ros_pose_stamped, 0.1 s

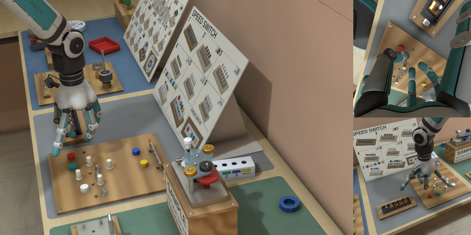R 511 269 875, 0 1 -100, 90 -43 0, 31, tips 0 -23 147, 112 -36 129, 14 19 147, -14 19 147, -111 -36 131. Camera 335 -1027 1642, 28 82 -50, 93 -35 -6
pose: {position: {x: 0.5112, y: 0.2691, z: 0.8754}, orientation: {x: -0.846, y: -0.533, z: -0.002, w: 0.002}}
gripper: {position: 0.0307}
thumb: {thumb_x: 0.0000, thumb_y: -0.0232, thumb_z: 0.1466}
index: {index_x: 0.1124, index_y: -0.0365, index_z: 0.1294}
middle: {middle_x: 0.0136, middle_y: 0.0188, middle_z: 0.1467}
ring: {ring_x: -0.0141, ring_y: 0.0191, ring_z: 0.1467}
little: {little_x: -0.1110, little_y: -0.0362, little_z: 0.1309}

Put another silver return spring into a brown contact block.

pose: {position: {x: 0.5111, y: 0.2134, z: 0.8734}, orientation: {x: -0.883, y: -0.469, z: 0.001, w: 0.001}}
gripper: {position: 0.0306}
thumb: {thumb_x: 0.0000, thumb_y: -0.0227, thumb_z: 0.1467}
index: {index_x: 0.1125, index_y: -0.0364, index_z: 0.1293}
middle: {middle_x: 0.0136, middle_y: 0.0189, middle_z: 0.1467}
ring: {ring_x: -0.0138, ring_y: 0.0189, ring_z: 0.1468}
little: {little_x: -0.1134, little_y: -0.0363, little_z: 0.1284}
